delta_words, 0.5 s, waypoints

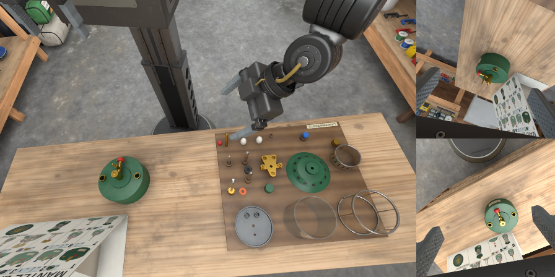R -339 259 399, 0 100 0, 98 0 -17, 110. L 29 409 272, -60 80 4, 15 17 -97, 110. Base. Camera 735, -6 89 45, 100 6 0

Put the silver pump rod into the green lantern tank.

R right 0 L left 78 down 23 near 8 tipnear 15 cw 34 tipright 4 B500500500
